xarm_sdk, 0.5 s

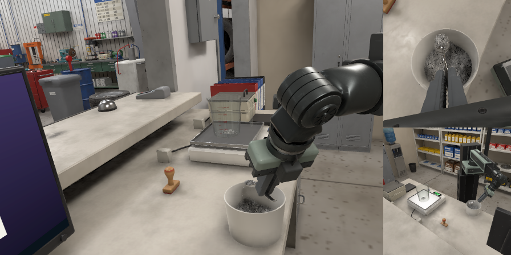R 629 -132 136, -8 -53 -84, -99 15 0, 6. Camera 939 319 450, -32 -90 -30, -93 36 -9
arm.set_servo_cartesian([629.5, -131.6, 135.8, -179.8, -32.7, -98.9])
arm.set_gripper_position(50)

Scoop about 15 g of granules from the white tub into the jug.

arm.set_servo_cartesian([632.9, -110.9, 188.7, -179.7, -50.4, -99.0])
arm.set_gripper_position(0)
